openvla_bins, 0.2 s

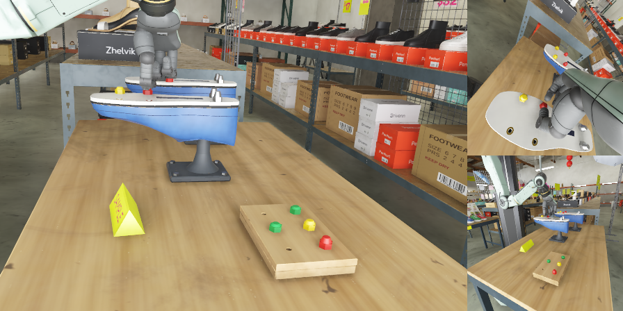R -167 -127 849, -6 99 15, -3 -15 99, 8, tips 23 37 129, 24 76 131, 8 52 90, -14 48 80. Base. Camera 297, 6 -96 -29

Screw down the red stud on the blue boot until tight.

128 129 128 126 129 128 6 128 131 128 128 124 128 128 128 128 128 128 128 128 128 128
